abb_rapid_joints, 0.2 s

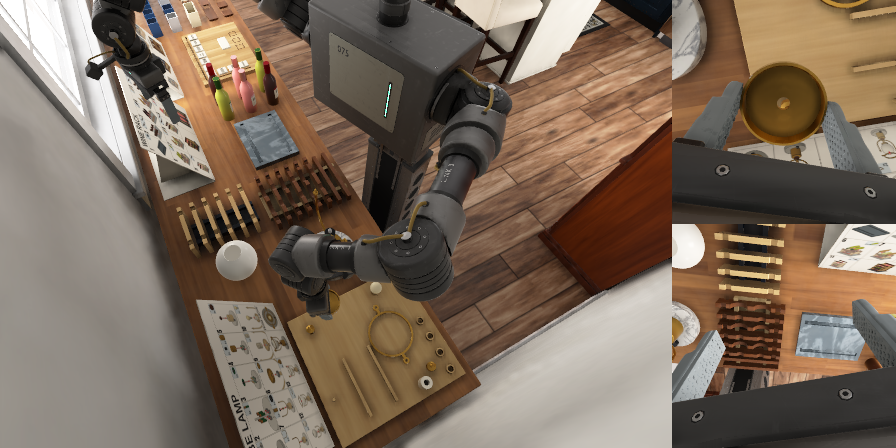R joints 140 40 -129 108 -76 33 149, 483 -344 464, 0 0 -100, 0 -100 0, 110. L joints 97 21 -120 95 -72 10 121, 497 228 188, -15 14 -98, 65 76 0, 68. Torso joints 866. Base. Camera 678 430 1079, -36 -33 -87, -69 72 0
T_ROB_R: MoveAbsJ [139.5,40.2,-129.4,108.1,-75.5,32.9,149.2], vmax, fine, tool0;
T_ROB_R: g_MoveTo 110.0;
T_ROB_L: MoveAbsJ [96.5,20.8,-120.5,95.0,-71.7,9.7,121.5], vmax, fine, tool0;
T_ROB_L: g_MoveTo 68.1;
Set_torso [865.8];
Set_base [0.0,0.0,0.0];

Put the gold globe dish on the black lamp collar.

T_ROB_R: MoveAbsJ [139.5,40.3,-129.3,108.3,-75.4,32.7,149.4], vmax, fine, tool0;
T_ROB_L: MoveAbsJ [99.7,15.5,-119.7,100.8,-71.1,11.6,129.3], vmax, fine, tool0;
T_ROB_L: g_MoveTo 58.2;
Set_torso [867.6];
